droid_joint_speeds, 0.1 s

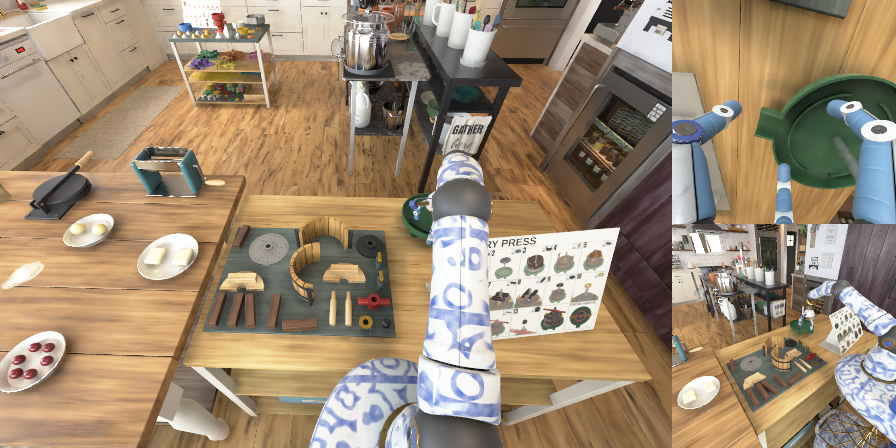R joints 7 61 -15 57 15 63 -2, 655 -152 94, 0 0 -100, 94 -34 0, 107, tips 0 -61 147, 53 31 147, -53 31 147. Torso joints 572. Base. Camera 19 153 795, 68 1 -74, 2 -100 0

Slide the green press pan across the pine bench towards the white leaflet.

[-0.01, 0.02, 0.01, 0.04, 0.00, -0.06, 0.00, 0.25, 0.000, 0.000, 0.000, 0.000, 0.000, 0.000, 0.000, 0.000, 0.000, -0.001, 0.000, 0.000, 0.00]
